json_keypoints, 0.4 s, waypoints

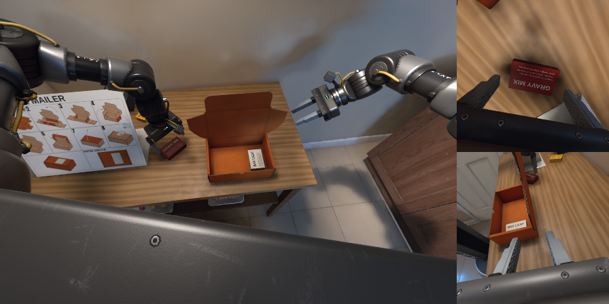R 586 -168 972, -21 78 -59, 97 24 -2, 46. L 481 297 864, 0 0 -100, -82 57 0, 110. Base. Head 8 60. Camera 116 10 1481, 49 7 -87, 14 -99 0
{"right": {"points": [610.2, -261.6, 1042.9, 553.6, -175.9, 972.7, 617.4, -160.1, 971.4]}, "left": {"points": [480.6, 297.4, 983.6, 427.5, 334.5, 863.5, 534.3, 260.4, 863.7]}, "base": [0.0, 0.0, 0.000], "head": [0.145, 1.052]}

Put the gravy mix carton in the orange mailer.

{"right": {"points": [610.5, -261.7, 1043.0, 553.9, -176.0, 972.8, 617.7, -160.2, 971.5]}, "left": {"points": [480.4, 298.4, 936.8, 426.1, 334.8, 817.0, 533.6, 261.7, 816.6]}, "head": [0.143, 1.051]}
